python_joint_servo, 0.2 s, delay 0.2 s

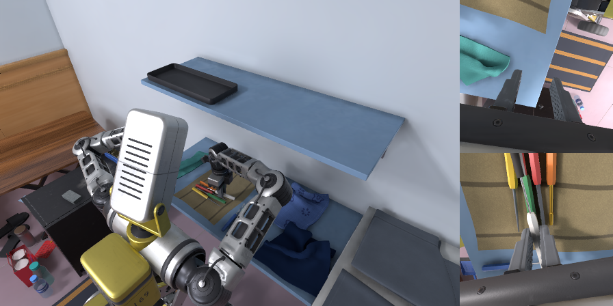R joints 113 2 -106 87 -65 78 -23, 400 57 51, 0 0 -100, 98 19 0, 12. L joints 100 78 -72 130 110 -109 -33, 296 296 111, 0 -1 -100, -100 -3 0, 41. Torso joints 186. Base. Camera -152 -477 873, 59 51 -63, 64 -76 -3
right.servo_j([1.976, 0.043, -1.845, 1.517, -1.143, 1.362, -0.394])
right.gripper.move(0.012)
left.servo_j([1.737, 1.361, -1.261, 2.268, 1.919, -1.900, -0.570])
left.gripper.move(0.041)
torso.move(0.186)
base.move(0.000, 0.000, 0.000)

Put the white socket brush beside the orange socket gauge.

right.servo_j([1.966, -0.049, -1.853, 1.406, -1.125, 1.361, -0.261])
right.gripper.move(0.000)
left.servo_j([1.737, 1.362, -1.261, 2.268, 1.919, -1.899, -0.571])
